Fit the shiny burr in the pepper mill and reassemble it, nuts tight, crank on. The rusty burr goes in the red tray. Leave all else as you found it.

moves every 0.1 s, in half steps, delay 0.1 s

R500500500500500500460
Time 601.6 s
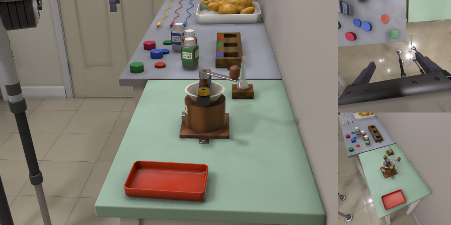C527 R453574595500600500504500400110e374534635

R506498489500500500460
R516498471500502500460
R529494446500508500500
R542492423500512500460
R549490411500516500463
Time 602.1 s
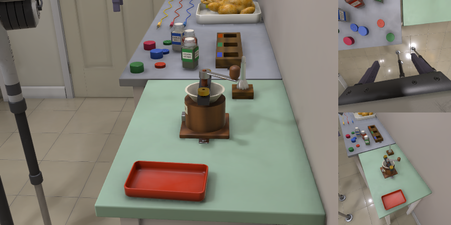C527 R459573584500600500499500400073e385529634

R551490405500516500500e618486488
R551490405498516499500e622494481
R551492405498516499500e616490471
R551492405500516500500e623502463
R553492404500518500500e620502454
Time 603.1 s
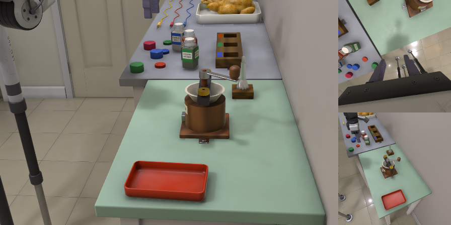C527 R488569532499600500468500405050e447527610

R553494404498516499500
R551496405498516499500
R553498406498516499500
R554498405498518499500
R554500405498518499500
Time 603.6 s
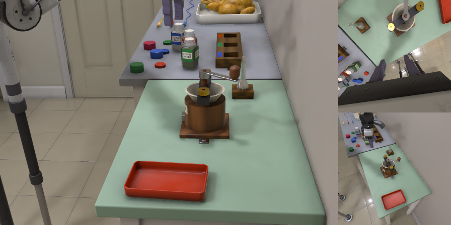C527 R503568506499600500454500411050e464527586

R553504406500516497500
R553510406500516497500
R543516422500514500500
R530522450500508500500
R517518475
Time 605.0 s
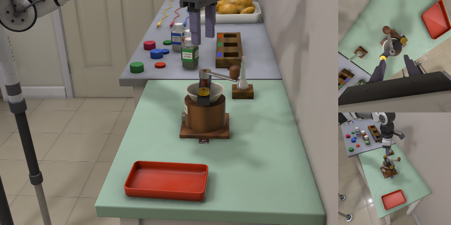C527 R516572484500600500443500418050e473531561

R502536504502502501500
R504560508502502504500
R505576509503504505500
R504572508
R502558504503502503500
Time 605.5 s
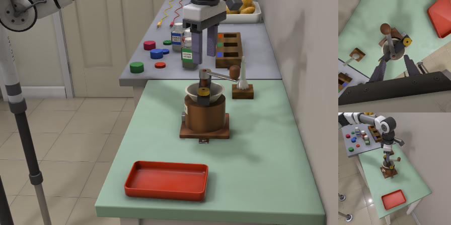C527 R517588485497600502441500420050e475538563

R502544504
R499532502e502508504
R499518502
hold
hold
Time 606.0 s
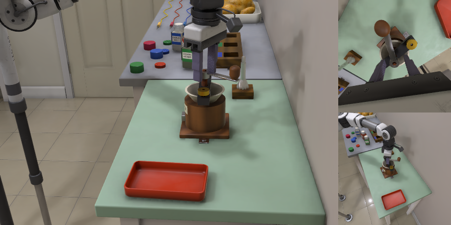C527 R517595486496600503440501420050e476541563

R500500500499500502460
R500500500499500502460
R500500500500500500460
hold
hold
R500500500500500500463
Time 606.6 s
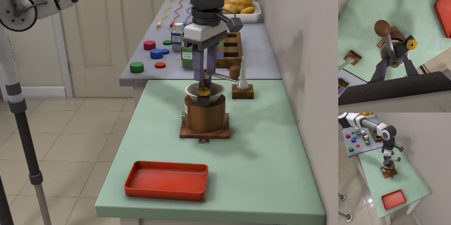C527 R517595486496600503440500420030e476541563

hold
hold
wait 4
R500482500
R499464502
R495452516500498500500
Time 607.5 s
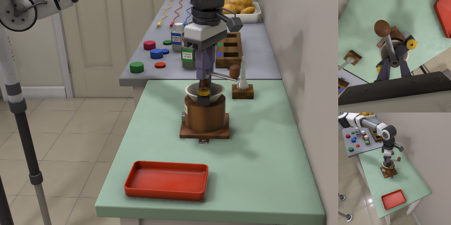C527 R517592486496600503440500420024e476540563

R489450535502496501500
R481468564500492503500
R472494591502488504500
R469520601502488504500
R470540597502488504500
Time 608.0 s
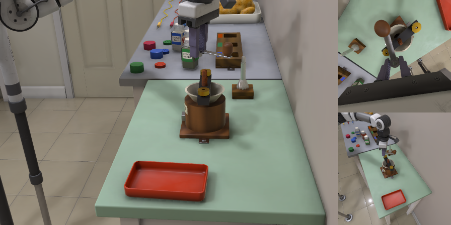C527 R511585502494600503446500416024e470536581

R473558587502488504500
R476572576503488505500
R479584563503488505500e479530555
R483592553502488504500
R487598538502490504500
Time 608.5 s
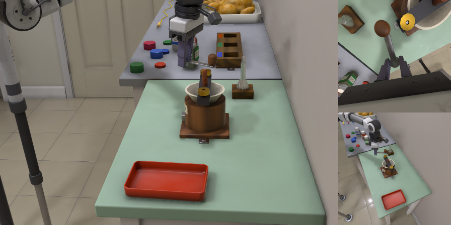C527 R505604523490599504456500410024e464544599

R493600525502490504500
R497586513502492501500
R498564506502494501500
R499542502
R500528500
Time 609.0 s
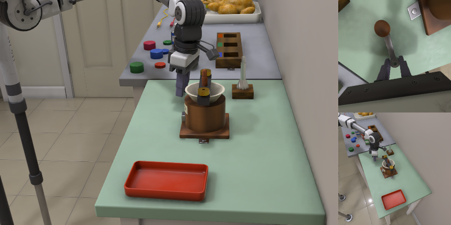C527 R503626528487599505463500407024e464555601

R500514500
hold
hold
R500502500500500500516
hold
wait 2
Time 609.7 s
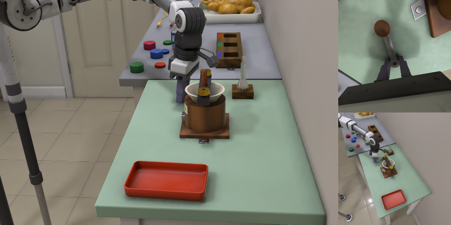C527 R503629528487599505463500407024e464555601

hold
hold
hold
hold
R500482500
R501462498
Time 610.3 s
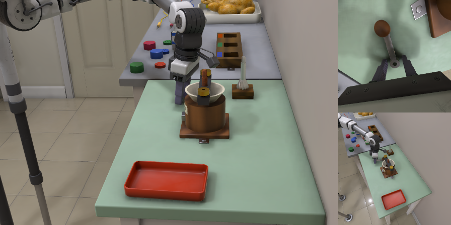C527 R503628528487599505463500407040e464555601

R505438494498506496500
R511422483497512495500
R518416468497516495500
R524418455495520493500
R529424446495522493500
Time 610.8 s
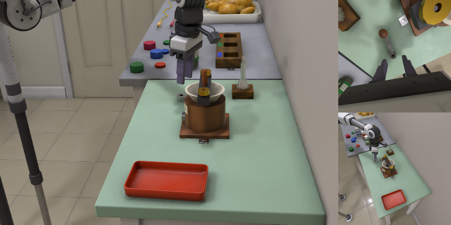C527 R507607521492600503452499412040e465546597

R534432440495520493500
R540440432496520492500
R540454429496520492500
R533484437497516495500
R525516453498512496500
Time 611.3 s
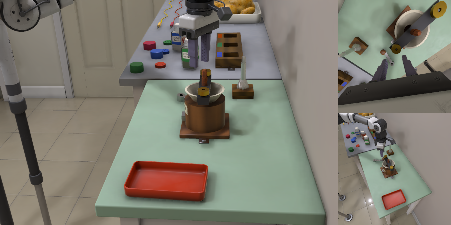C527 R516594504498600501437499422040e472541581

R515532476498506496500
R506532492
R500520500
R499508502
hold
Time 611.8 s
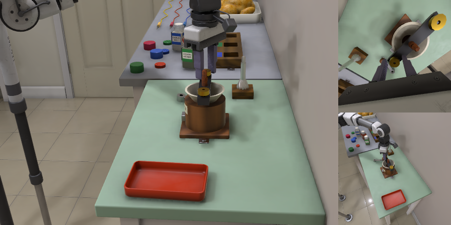C527 R518600501500600500435500424040e473545579

R500500500500500500460
hold
hold
hold
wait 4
R500500500500454500500
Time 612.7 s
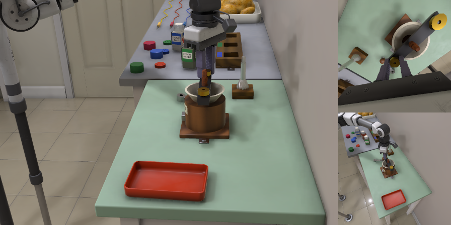C527 R519600501500600500435500424026e473544579

R500500500500408500500
R498500499500390500500
R498500499500388500500
R498500499500388500500e494476498
R498500499500390500500
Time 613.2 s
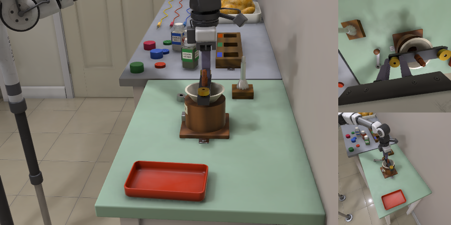C527 R519600501500600500515500401026e472540578

R498500499500390500500
R498500499500388500500
R500500497500388500500
R500500497500390500500
R500500497500390500500e498496499
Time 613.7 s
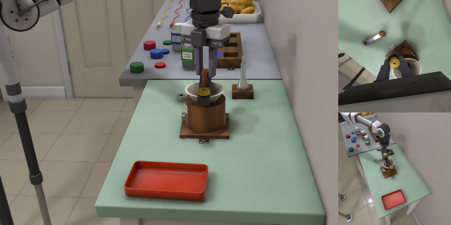C527 R518600501500600500593500463026e471534577

R500500497500388500500
R500500497500388500500
R501500496500388500500e502506501
R501500496500388500500
R503500497500390500500e498492496
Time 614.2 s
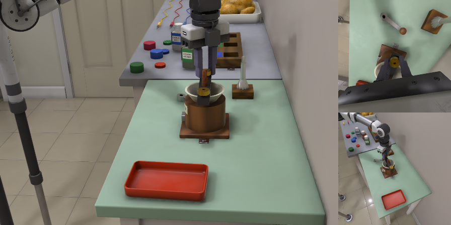C527 R518600501500600500579500562026e471534577

R503500497500390500500e502506501
R503500497501388498500e503512503
R503500497501388498500
R503500497500388500500e501504498
R501500498500388500500
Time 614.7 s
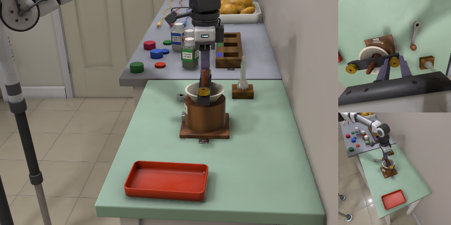C527 R518600501500600500487500599026e471534577

R503500500500390500500e500496497
R503500500500390500500e504506498
R503500500500388500500
R501500498500388500500e497490497
R500502500502396501500
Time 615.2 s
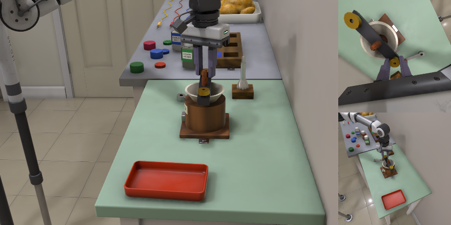C527 R518600501500600500408500538026e470533577

R500502500502434501500
hold
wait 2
R500502500502500501510
R500502500502500501508
hold
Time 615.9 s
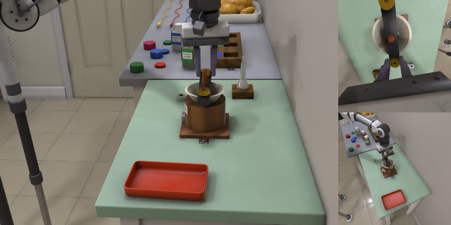C527 R518600501500600500400500500026e470531576

hold
hold
R500500500500500500500
R500498500500524500500
R502498501500570500500
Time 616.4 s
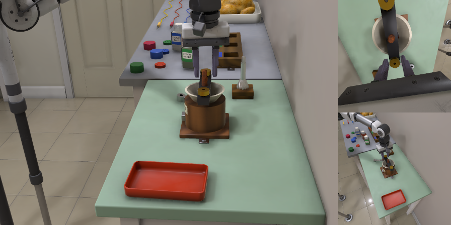C527 R518600501500600500400500507034e470532576

R500500500500600500500
R500500500500610500500
R500500500500612500500
R500500500500612500500
R500500500500610500500
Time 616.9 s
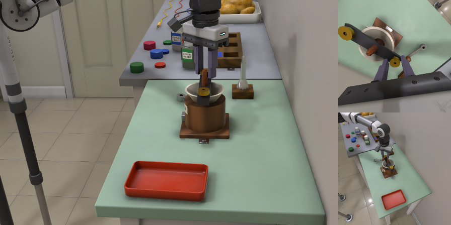C527 R518600501500600500452500587034e472538578

R500500500500610500500
R500500500500612500500
R500500500500612500500
R500500500500612500500
R500500500500612500500
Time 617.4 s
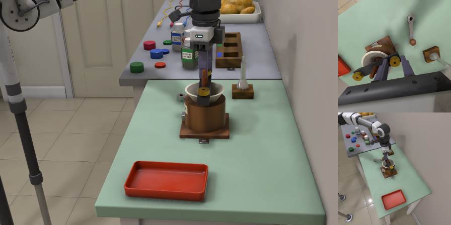C527 R518600501500600500551500586034e473543578

R500500500500610500500
R500500500500610500500
R500500500500612500500
R500500500500612500500
R500500500500612500500
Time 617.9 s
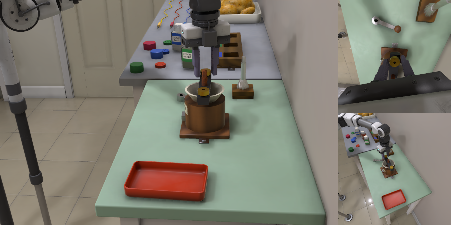C527 R518600501500600500600500499034e474547579

R500500500500612500500
R500500500500610500500
R500500500500610500500
R500500500500612500500
R500500500500612500500
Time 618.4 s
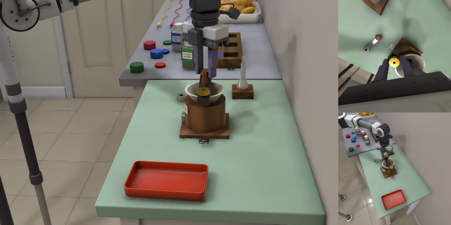C527 R518600501500600500550500413034e474550579

R500500500500610500500
R500500500501610498500
R501500498501586498500
R501500498500544500500
R500500500
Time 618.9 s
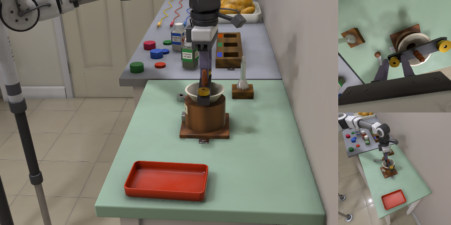C527 R518600501500600500471500404034e474552579

hold
R500500500500498500466
hold
hold
R498500499
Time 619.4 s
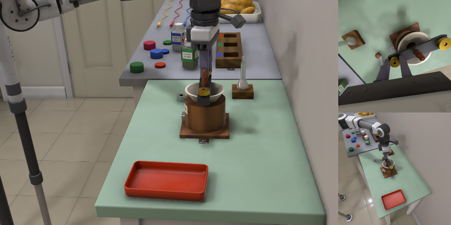C527 R519600501500600500472500404025e474552579

hold
hold
R498500499500476500500
R498500499500432500500
R498500499500400500500
R498500499500388500500e499498502
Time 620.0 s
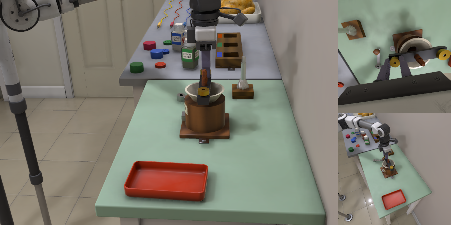C527 R519600501500600500514500401025e474550579

R498500499500388500500
R500500497500388500500
R498500496500388500500
R498500496500388500500
R498500496498388499500
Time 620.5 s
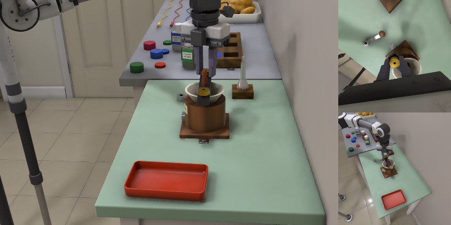C527 R518600501500600501593500462025e474548579

R500500497498388499500
R501500496498388499500
R501500496498386499500
R501500496498386499500
R501500496498388499500
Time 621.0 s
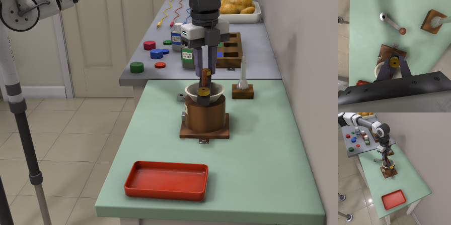C527 R518600501500600500579500561025e473544579

R501500496498388499500
R501502496498388499500
R503502497498388499500
R503502497500386500500e497488497
R503502497500386500500
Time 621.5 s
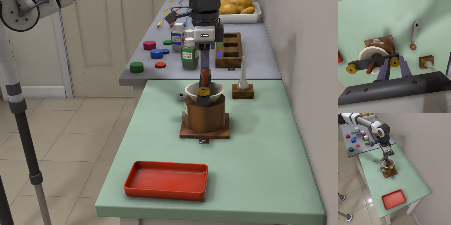C527 R518600501499600500487500599025e472540578

R503502497501388498500
R501502498501388498500
R501502498501388498500
R501502498500388500500
R500502500500388500500
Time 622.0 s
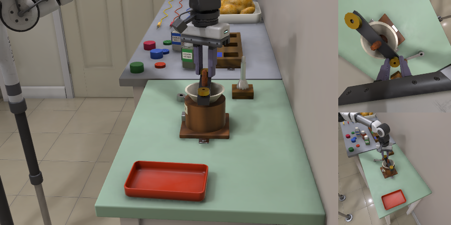C527 R518600501500600500408500539025e471534577

R500502500500412500500
R500502500500458500500
hold
hold
R500502500500500500510
R500502500500500500509
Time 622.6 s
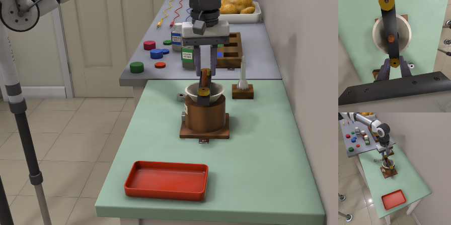C527 R518599501500600500400500500025e470531576

hold
hold
R500500500500508500500
R500500500500546500500
R500500500500588500500
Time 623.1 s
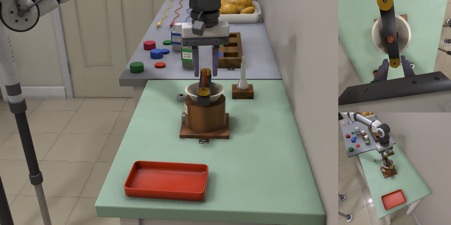C527 R518600501500600500401500514034e470532577

R502500501501608498500
R502500501501612498500
R500500500500612500500
R500500500500610500500
R500500500500610500500
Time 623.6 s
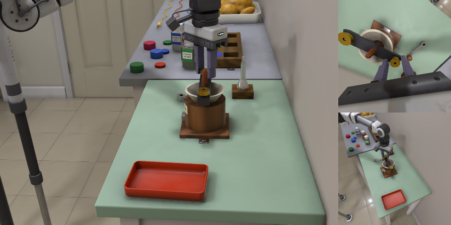C527 R518600501500600500461500592034e472538578

R500500500500612500500
R500500500500612500500
R500500500500612500500
R500500500500612500500
R500500500500610500500
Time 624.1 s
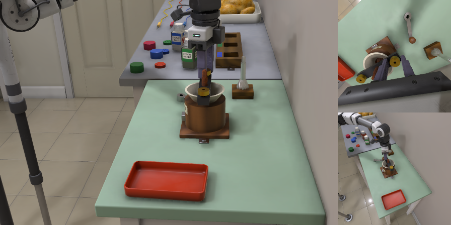C527 R518600501500600500560500580034e473543579

R500500500500610500500
R500500500500612500500
R500500500500612500500
R500500500500612500500
R500500500500610500500
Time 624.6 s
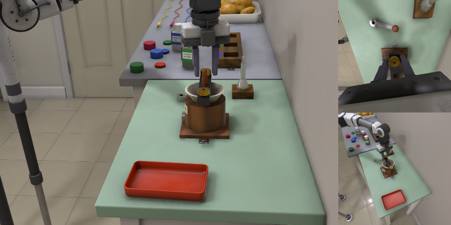C527 R518600501500600500599500489034e474547579

R500500500500610500500
R500500500500612500500
R500500500500612500500
R500500500501612498500
R500500500501612498500
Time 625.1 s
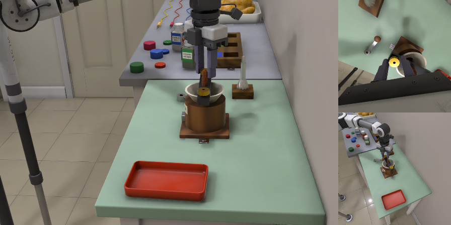C527 R518600501500600500540500408034e474550579

R500500500500610500500
R500500500500602500500
R500500500500566500500
hold
hold
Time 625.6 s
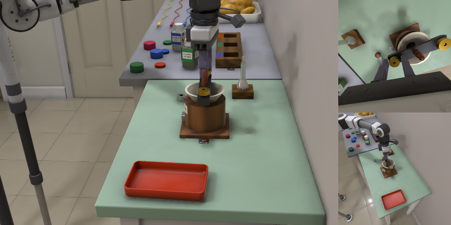C527 R518600501500600500471500404034e474552579

R501500498500500500466
hold
R500500500
hold
hold
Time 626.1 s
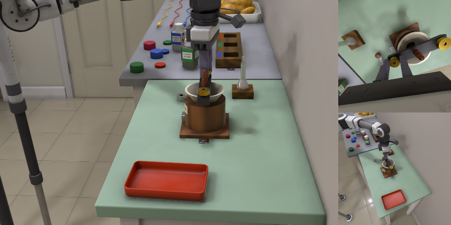C527 R519600501500600500471500404026e474552579

hold
R498500499500492500500
R498500499500454500500
R498500499500412500500e500500500
R498500499500392500500
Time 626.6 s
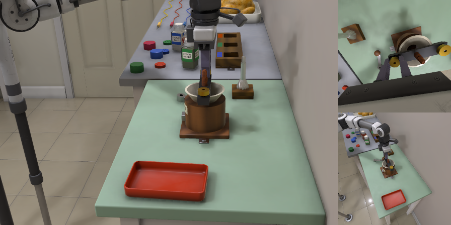C527 R519600501500600500504500400025e474551579

R498500499500388500500
R500500497500388500500
R500500497500388500500
R500500497500388500500
R500500497498388499500
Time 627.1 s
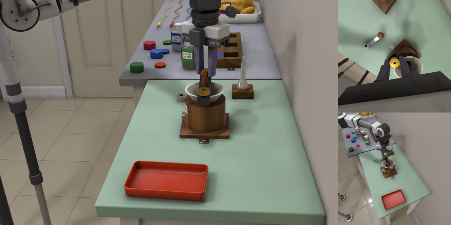C527 R518600501500600501588500453025e474549579

R500500497498386499500
R501500496498386499500
R501500496498388499500
R501500496498388499500
R501500496498388499500
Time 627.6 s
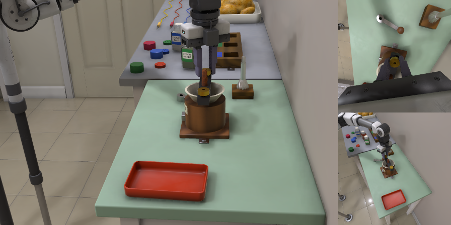C527 R518600501500600500585500553025e473545579

R501500496498388499500e498490499
R501500496498388499500
R503500497498386499500
R503500497500386500500
R503502497500388500500
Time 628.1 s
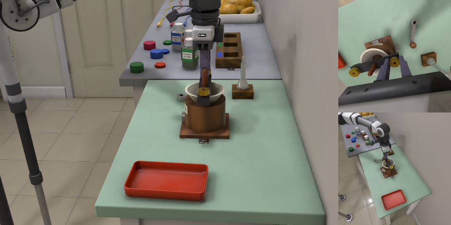C527 R518600501499600500497500600025e472541578

R503502497501388498500
R501502498501388498500
R501502498500388500500
R501502498500386500500
R501502498500388500500
